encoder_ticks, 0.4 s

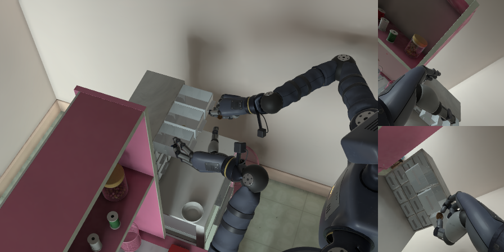R joints 56 67 -64 126 22 -58 42, 558 -258 298, 47 -20 -86, 84 41 36, 8, tips 18 30 107, 18 62 108, 6 45 64, -10 42 57, -22 41 52. L joints 64 21 -40 130 19 -95 132, 536 20 559, 57 -80 -21, -80 -60 11, 96, tips 15 12 123, 21 -106 124, 4 -106 125, -13 -107 122, -28 -104 102. Torso joints 738. Camera 251 729 1663, 23 -54 -81, -93 -37 -2
2687,2808,1314,3486,2300,1388,2531,8,18,30,107,18,62,108,6,45,64,-10,42,57,-22,41,52,2774,2287,1591,3527,2262,968,3553,96,15,12,123,21,-106,124,4,-106,125,-13,-107,122,-28,-104,102,738

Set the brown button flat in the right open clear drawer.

2832,2759,1340,3247,2696,1364,2277,0,17,33,105,18,58,106,6,45,64,-11,42,57,-21,41,52,2774,2287,1591,3527,2263,968,3553,96,15,12,123,21,-106,124,4,-106,125,-13,-107,122,-28,-104,102,738
